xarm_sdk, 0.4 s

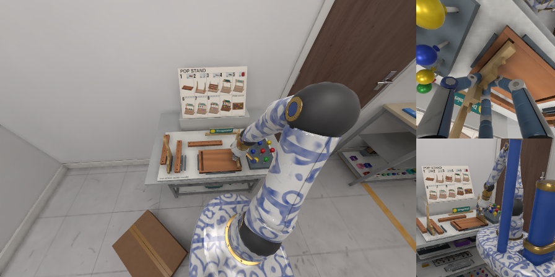R 449 -42 78, 33 0 -95, -9 100 -3, 5, tips 0 -16 146, 5 6 141, -6 5 144. Base. Camera 17 146 738, 64 -4 -77, -7 -100 0
arm.set_servo_cartesian([449.3, -42.3, 77.9, -178.2, 19.0, -174.1])
arm.set_gripper_position(31)
arm.move_thumb(0.0, -16.3, 145.7)
arm.move_index(4.5, 6.0, 141.5)
arm.move_middle(-6.3, 4.7, 144.5)
base.move(0.0, 0.0, 0.0)

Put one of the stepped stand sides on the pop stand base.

arm.set_servo_cartesian([448.9, -42.4, 70.9, -177.9, 19.2, -173.8])
arm.set_gripper_position(65)
arm.move_thumb(1.0, 10.7, 128.7)
arm.move_index(-10.5, -11.9, 125.5)
arm.move_middle(3.7, -13.3, 134.4)
base.move(0.1, 0.0, 0.0)
